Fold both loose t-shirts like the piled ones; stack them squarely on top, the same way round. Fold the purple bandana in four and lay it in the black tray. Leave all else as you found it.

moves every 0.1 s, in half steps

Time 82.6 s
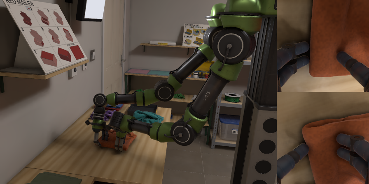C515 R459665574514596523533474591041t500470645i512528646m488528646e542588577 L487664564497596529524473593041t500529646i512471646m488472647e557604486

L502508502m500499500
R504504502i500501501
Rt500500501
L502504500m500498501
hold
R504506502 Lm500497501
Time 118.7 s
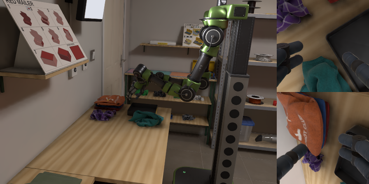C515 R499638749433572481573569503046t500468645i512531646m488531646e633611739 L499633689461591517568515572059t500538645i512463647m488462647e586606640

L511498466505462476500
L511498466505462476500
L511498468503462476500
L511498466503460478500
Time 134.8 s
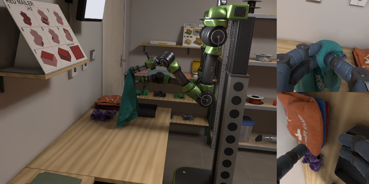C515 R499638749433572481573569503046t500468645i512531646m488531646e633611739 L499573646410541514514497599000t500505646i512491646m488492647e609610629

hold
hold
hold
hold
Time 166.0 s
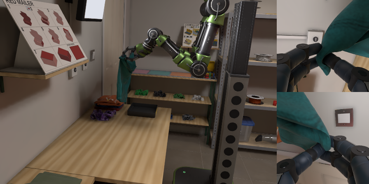C515 R494559729409540511461408508000t500496645i512507648m488500645e611564736 L482555654408538514538593500000t500505645i512491646m488492647e597565633

R506470514510504506500 L496506504486506504500
R504480510
R504490506504502504500 L502502502
R504494502502502502500 L504500500498500500500
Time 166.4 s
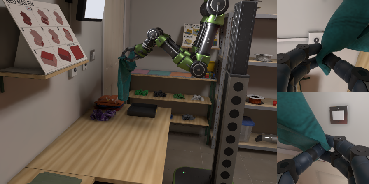C515 R494556731408537514463407506000t500496645i512507648m488500645e611564735 L482555654408537514537593495000t500505645i512491646m488492647e598565633

hold
R502498500
L502498500
hold
hold
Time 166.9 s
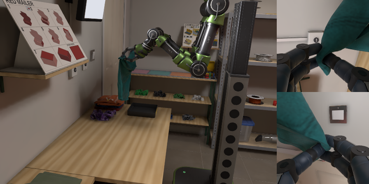C515 R494556731408537514463407506000t500496645i512507648m488500645e611564735 L482555654408537514537593494000t500505645i512491646m488492647e597565633

hold
hold
R504498500
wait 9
B500501500
B500507500
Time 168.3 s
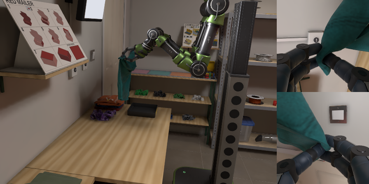C515 R494555731408537514463407506000t500496645i512507648m488500645e611564735 L482555654408537514537593494000t500505645i512491646m488492647e597565633

B500515500
B500525500
B501534501
B501542501
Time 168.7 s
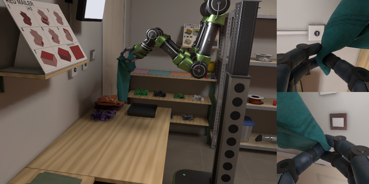C515 R492555720408537514463407506000t500496645i512507648m488500645e609564726 L480555643408537514537593494000t500505645i512491646m488492647e596565623

B501548501
B501554501
B501559501
B501562501
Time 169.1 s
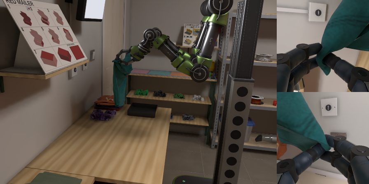C515 R487556695408537514463407506000t500496645i512507648m488500645e605564703 L475555619408537514537593494000t500505645i512491646m488492647e592565601

B501563501
B501564501
B501563501
B501561501
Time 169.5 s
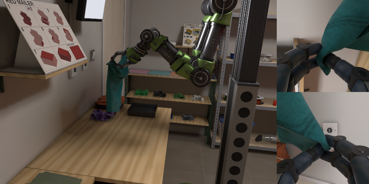C515 R482555667408537514463407505000t500496645i512507648m488500645e600564676 L471556591408537513537593495000t500505645i512491646m488492647e587565574

B501558501
B501553501
B501547501
B501540501
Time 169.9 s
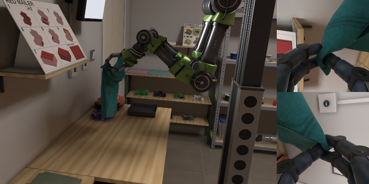C515 R478555645408537513463407505000t500496645i512507648m488500645e595564653 L467556568408537513537593495000t500505645i512491646m488492647e583565551

B500532501
B500523501
B500514500
hold
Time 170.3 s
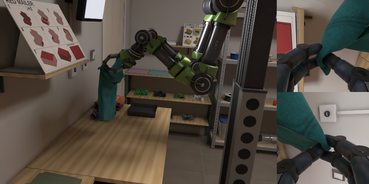C515 R476555636408537513463407505000t500496645i512507648m488500645e594564643 L465556559408537513537593495000t500505645i512491646m488492647e581565541

hold
hold
hold
hold
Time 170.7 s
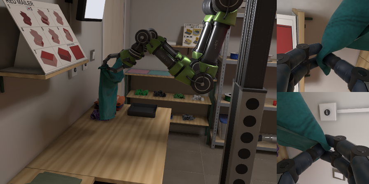C515 R477556638408537513463407505000t500496645i512507648m488500645e594564643 L465555561408537513537593495000t500505645i512491646m488492647e581565540

hold
hold
hold
hold
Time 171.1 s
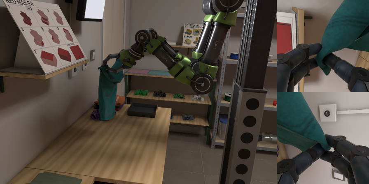C515 R476555637408537513463407505000t500496645i512507648m488500645e594564643 L465556560408537513537593495000t500505645i512491646m488492647e581565540

hold
hold
hold
hold
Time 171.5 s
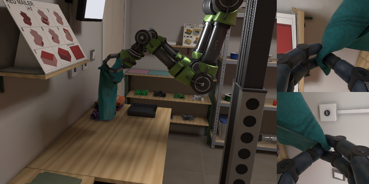C515 R476555637408537513463407505000t500496645i512507648m488500645e594564643 L465555560408537513537593495000t500505645i512491646m488492647e581565540

hold
hold
hold
hold
hold
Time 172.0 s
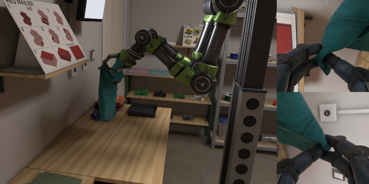C515 R476555637408537513463407505000t500496645i512507648m488500645e594564643 L465555560408537513537593495000t500505645i512491646m488492647e581565540

hold
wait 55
R502506502 L502506500
R502514504 L500514502
R500528506 L498526504
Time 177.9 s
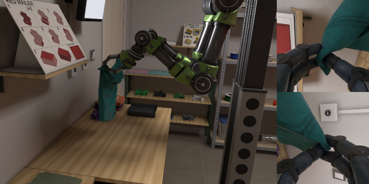C515 R476557637408537513463407505000t500497645i512507648m488500645e594564643 L465557560408537513537593495000t500505645i512491646m488492647e582565540

R496538510500500502500 L494536506500502502500
R492548512 L490548508
R488556516500502502500 L486556510500502504500
R486558518500502502500 L482560512
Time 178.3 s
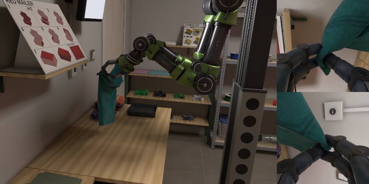C515 R475564639408536514464407505000t500497645i512507648m488500645e597565644 L463564562408536514536593494000t500505645i512491646m488492647e584566540

R481562520500502502500 L478560513
R477560519 L474558513
R473556521500500504500 L472556515500502502500
R467552523 L466552517502502504500
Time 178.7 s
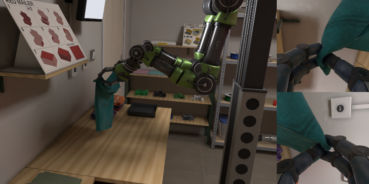C515 R470574642407535514465406506000t500497645i512507648m488500645e598565644 L458574564408535514535594494000t500505645i512491646m488492647e584566540

R461546525500500504500 L459546519
R455538527 L453538521502500504500
R451530527502500504500 L447530523500500504500
R445522529 L443522522
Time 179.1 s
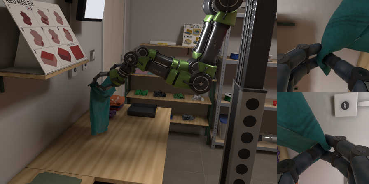C515 R463580646407533514467406505000t500497645i512507648m488500645e594565645 L450580567407533515533594495000t500505645i512491646m488492647e580565541

R443516528 L441516522500500504500
R441514526500500502500 L441514522
R441512524500500504500 L441514520
R441514524 L441514520500500502500
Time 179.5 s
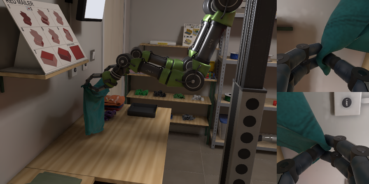C515 R453583651406532514469405505000t500497645i512507648m488500645e586563645 L441583571406532515531595495000t500505645i512491646m488492647e572563543

R443520522 L443518518
R451532519 L452530515500500502500
R462542513 L462542511
R480552507 L480552507
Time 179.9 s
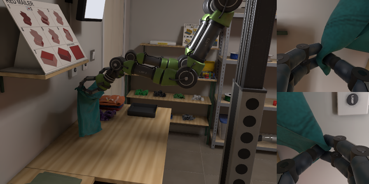C515 R445588653406531515469405505000t500497645i512507648m488500645e579560646 L432588573406531515531595495000t500505645i512491646m488492647e564560545

R498554502 L496556502
R522548497 L522548497500500498500t500478487
R542538493500500498500 L542538493
R558530492500500496500 L558528492500500496500
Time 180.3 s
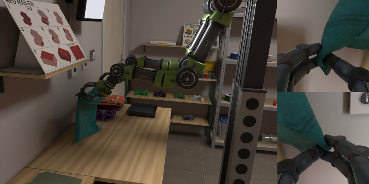C515 R448596653406532514469405505000t500497645i512507648m488500645e581561646 L435596573406532515531595495000t500505645i512491646m488492647e566561545

R564524490498500494500 L564524490500500496500
R564526490 L564526490500500494500
R560530492498500494500 L562530490
R558534492 L558536492498500496500
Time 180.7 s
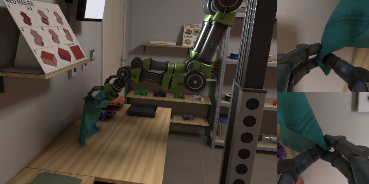C515 R458600652407535514466406506000t500497645i512507648m488500645e589563646 L445600571407534515534594495000t500505645i512491646m488492647e574564543

R556538492500500496500 L556538492498500496500
R556540492500500496500 L556540492498500496500
R556542492500500496500 L556542492500500496500
R556544492500500496500 L554542491500500496500
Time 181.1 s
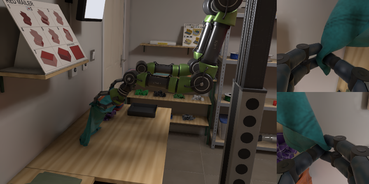C515 R466607650408537514463407506000t500497645i512507648m488500645e597565646 L454607570408537514536593494000t500505645i512491646m488492647e581565541

R554542491500500496500 L554544491500500496500
R552544493498500496500 L552544489498500496500
R552544493498500496500 L552544489498500496500
R552544493498500494500 L552544491498500494500
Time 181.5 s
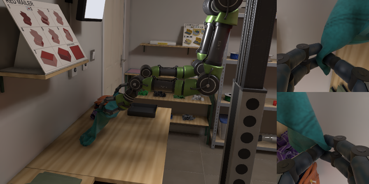C515 R474614649409539514461408506000t500497645i512507648m488500645e603566646 L462614568409539514539592494000t500505645i512491646m488492647e588566540

R554544493 L552544491
R552544493500500494500 L552544491500500494500
R552546491500500494500 L552546491500500494500
R552546491500500494500 L552546491500500494500
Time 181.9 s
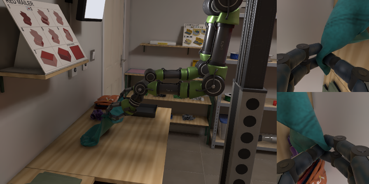C515 R482622648410542514458409506000t500497645i512507648m488500645e609567646 L469621567410542514541591494000t500505645i512491646m488492647e594567538

R552546491498500494500 L552546491498500494500
R550546493498500494500 L550546491498500494500
R550546493498500494500 L550546491498500494500
R550546493498500494500 L552546491500500494500
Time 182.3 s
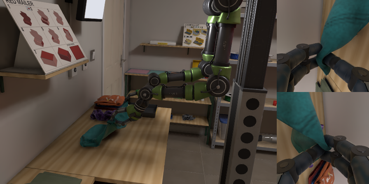C515 R490629647412545514455411507000t500497645i512507648m488500645e614567646 L477629566412545514544589493000t500505645i512491646m488492647e599567537

R552546493498500494500 L552546491500500494500
R552544493500500494500 L554546491498500494500
R554544491500500494500 L552542491498500494500
R556542492500500494500 L554542491498500494500
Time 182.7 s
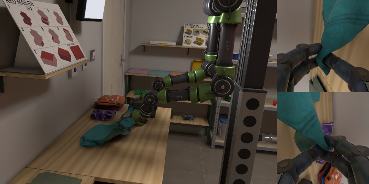C515 R498636646413548514452412508000t500497645i512507648m488500645e619567647 L485636564413548513547588492000t500505645i512491646m488492647e604567536

R556540492498500494500 L554540491500500494500
R556540492498500494500 L556540490500500494500
R556538492498500494500 L558538490498500492500
R558538492498500492500 L558536490
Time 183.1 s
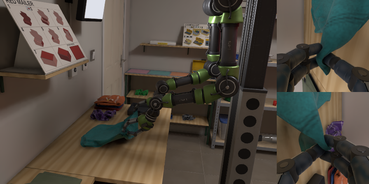C515 R507643644415551513450414508000t500497645i512507648m488500645e624566647 L494643563415551513551586492000t500505645i512491646m488492647e608566534

R558536492 L558536492498500492500
R560534490498500492500 L558534492
R562532490 L560532492500500492500
R564526490498500494500 L564528490
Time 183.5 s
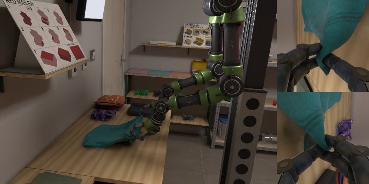C515 R516648643417554513446416509000t500497645i512507648m488500645e629566648 L503648561417554513554584492000t500505645i512491646m488492647e613565532

R566524490500498494500 L566522490498500494500
R566518490500498494500 L568518488498500494500
R566516490500500494500 L566514490498502494500
R562512492498500496500 L562512490
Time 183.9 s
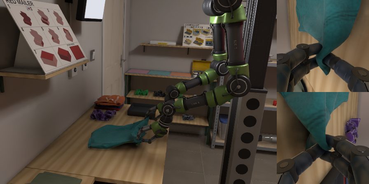C515 R526652641419557513443418509000t500497645i512507648m488500645e635565650 L513651560419557513556582491000t500505645i512491646m488492647e619564530

R556508492498500496500 L558510492500500496500
R546506493 L546506493
R536504495 L536504495500500498500
R522502497500500498500
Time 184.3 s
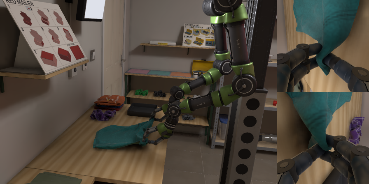C515 R533653640420558512442419509000t500497645i512507648m488500645e640563652 L520652559420558513558581491000t500505645i512491646m488492647e624562527

hold
L504500498
hold
hold
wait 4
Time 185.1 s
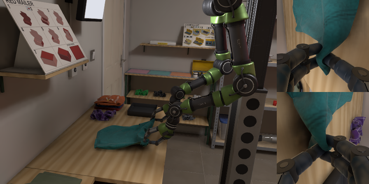C515 R534653640420559512442419509000t500497645i512507648m488500645e641563653 L521653558420559513558581491000t500505645i512491646m488492647e625562527

R498500498
hold
hold
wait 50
R498492502500500502500 L496494502
